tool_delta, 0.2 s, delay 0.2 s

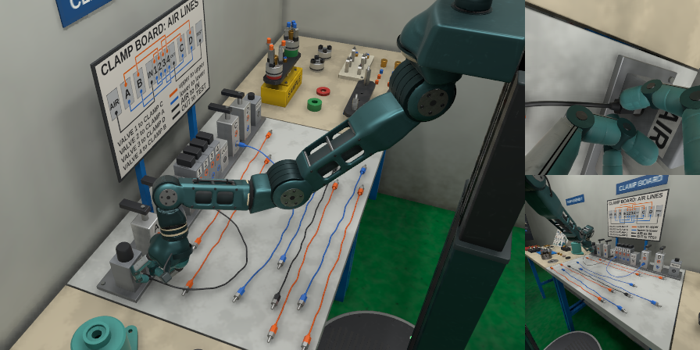R -260 927 728, -49 87 -8, -76 -39 52, 25, tips 0 28 104, 14 8 139, -15 9 136. Base. Camera 973, 0 64 77, 100 0 0

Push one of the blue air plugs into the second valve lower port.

R501501455492507500497t500463526i508505497m489507500 B500500500
